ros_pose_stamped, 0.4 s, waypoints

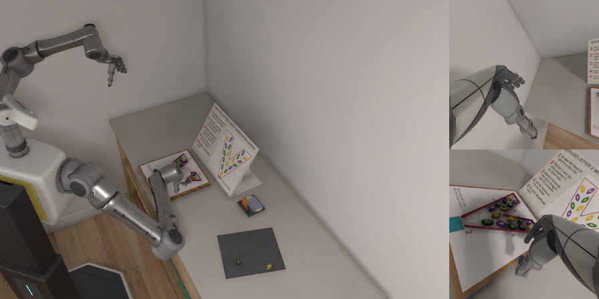R 474 -419 55, -3 8 -100, 98 -18 -5, 19, tips 16 26 122, 17 75 123, 6 47 80, -10 43 71. L 671 -54 493, 0 0 -100, -100 0 0, 104, tips 9 10 133, 25 -112 135, 6 -113 135, -11 -113 131. Base. Camera -747 -995 1547, 70 20 -68, 29 -96 1
right_pose: {position: {x: 0.4736, y: -0.4191, z: 0.0547}, orientation: {x: -0.768, y: -0.639, z: -0.012, w: 0.041}}
right_gripper: {position: 0.0188}
right_thumb: {thumb_x: 0.0156, thumb_y: 0.0260, thumb_z: 0.1223}
right_index: {index_x: 0.0173, index_y: 0.0751, index_z: 0.1232}
right_middle: {middle_x: 0.0063, middle_y: 0.0469, middle_z: 0.0800}
right_ring: {ring_x: -0.0104, ring_y: 0.0431, ring_z: 0.0709}
left_pose: {position: {x: 0.6710, y: -0.0537, z: 0.4928}, orientation: {x: 0.707, y: -0.707, z: -0.001, w: 0.000}}
left_gripper: {position: 0.1037}
left_thumb: {thumb_x: 0.0088, thumb_y: 0.0099, thumb_z: 0.1331}
left_index: {index_x: 0.0249, index_y: -0.1125, index_z: 0.1348}
left_middle: {middle_x: 0.0065, middle_y: -0.1126, middle_z: 0.1353}
left_ring: {ring_x: -0.0114, ring_y: -0.1132, ring_z: 0.1313}
base: {forward: 0.0000, left: 0.0000, turn_left: 0.000}

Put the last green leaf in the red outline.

right_pose: {position: {x: 0.3957, y: -0.5467, z: 0.0468}, orientation: {x: -0.895, y: -0.439, z: -0.015, w: 0.072}}
right_thumb: {thumb_x: 0.0158, thumb_y: 0.0261, thumb_z: 0.1220}
right_index: {index_x: 0.0173, index_y: 0.0749, index_z: 0.1232}
right_middle: {middle_x: 0.0067, middle_y: 0.0470, middle_z: 0.0795}
right_ring: {ring_x: -0.0104, ring_y: 0.0433, ring_z: 0.0705}
left_pose: {position: {x: 0.6714, y: -0.0537, z: 0.4926}, orientation: {x: 0.707, y: -0.707, z: -0.001, w: 0.000}}
